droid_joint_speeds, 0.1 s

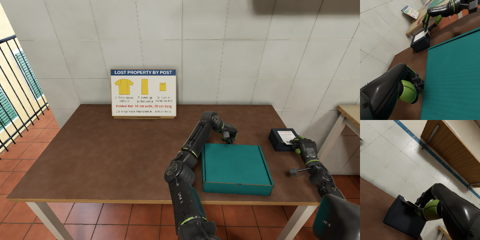R joints 51 8 -38 59 -44 -6 77, 761 -28 884, 81 32 -50, 46 18 87, 0, tips 15 40 124, 22 52 126, 4 53 124, -13 51 122, -28 50 109. L joints 70 36 -44 58 79 -72 -33, 657 270 866, 7 -6 -100, -73 68 -9, 0, tips 11 -45 119, 22 -45 123, 3 -50 125, -13 -51 122, -27 -53 109. Torso joints 293. Base. Camera -127 211 1572, 74 31 -60, 39 -92 -1

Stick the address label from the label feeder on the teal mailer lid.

[0.10, 0.02, -0.10, -0.03, 0.09, -0.05, 0.02, 1.00, 0.000, 0.000, 0.000, 0.000, 0.000, 0.000, 0.000, 0.000, 0.000, 0.000, 0.000, 0.000, 0.000, 0.000, 0.000, 0.00, 0.00, 0.00, -0.01, 0.00, 0.00, 0.00, 1.00, -0.004, 0.070, 0.029, 0.006, -0.039, 0.017, 0.000, -0.016, 0.012, 0.000, 0.000, 0.000, 0.000, 0.000, 0.000, 0.000, 0.000, 0.000, 0.00]
